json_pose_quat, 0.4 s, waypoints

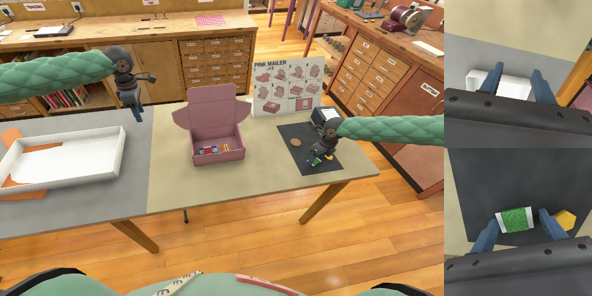R 694 -424 15, -1 1 -100, 55 -84 -1, 71. L 709 351 256, -4 -1 -100, -97 -22 4, 50. Base. Head 2 50. Camera 141 3 752, 64 3 -77, 4 -100 0
{"right": {"position": [0.694, -0.424, 0.015], "rotation": [0.005, -0.959, -0.284, 0.002], "gripper": 0.071}, "left": {"position": [0.709, 0.351, 0.256], "rotation": [0.015, 0.782, -0.623, -0.013], "gripper": 0.050}, "base": [0.000, 0.000, 0.000], "head": [0.039, 0.873]}

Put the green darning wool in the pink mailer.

{"right": {"position": [0.694, -0.423, 0.014], "rotation": [0.003, -0.958, -0.288, 0.000], "gripper": 0.061}, "left": {"position": [0.709, 0.352, 0.256], "rotation": [0.016, 0.784, -0.620, -0.009]}}
